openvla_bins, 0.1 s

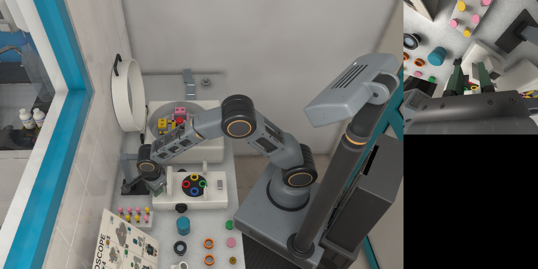R -173 199 1239, 1 65 76, -70 -54 47, 30. Base. Camera 1228, 0 -67 -75

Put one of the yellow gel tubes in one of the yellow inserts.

123 139 132 127 127 129 80 128 128 128
